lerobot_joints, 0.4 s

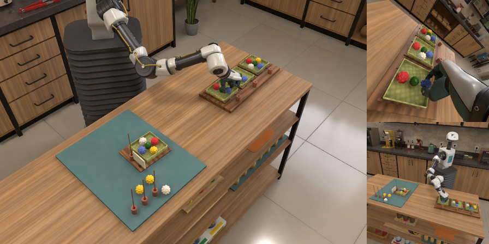R joints 38 51 77 68 -83 -37, 538 -512 56, 0 0 -100, 88 48 0, 12, tips 15 27 124, 16 64 125, 7 45 64, -10 42 57, -22 41 52. Torso joints 256. Base. Camera 109 -1712 1095, 12 70 -71, 98 -18 0
{"j1.pos": 38.0, "j2.pos": 50.6, "j3.pos": 76.9, "j4.pos": 68.1, "j5.pos": -83.0, "j6.pos": -36.7, "grip.pos": 13, "thumb_x.pos": 15.3, "thumb_y.pos": 27.3, "thumb_z.pos": 124.0, "index_x.pos": 15.5, "index_y.pos": 63.9, "index_z.pos": 124.8, "middle_x.pos": 6.8, "middle_y.pos": 44.7, "middle_z.pos": 64.3, "ring_x.pos": -9.9, "ring_y.pos": 42.4, "ring_z.pos": 56.9, "little_x.pos": -21.9, "little_y.pos": 41.3, "little_z.pos": 51.9, "t1.pos": 255.7, "forward.pos": 0.0, "left.pos": 0.0, "turn_left.pos": 0.0}

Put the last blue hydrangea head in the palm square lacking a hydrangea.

{"j1.pos": 37.3, "j2.pos": 50.0, "j3.pos": 76.0, "j4.pos": 67.8, "j5.pos": -81.9, "j6.pos": -37.7, "grip.pos": 0, "thumb_x.pos": 15.7, "thumb_y.pos": 33.3, "thumb_z.pos": 122.9, "index_x.pos": 16.4, "index_y.pos": 57.6, "index_z.pos": 123.1, "middle_x.pos": 6.7, "middle_y.pos": 44.3, "middle_z.pos": 64.7, "ring_x.pos": -10.1, "ring_y.pos": 42.2, "ring_z.pos": 57.1, "little_x.pos": -21.5, "little_y.pos": 41.3, "little_z.pos": 51.8, "t1.pos": 255.8, "forward.pos": 0.0, "left.pos": -0.1, "turn_left.pos": 0.0}
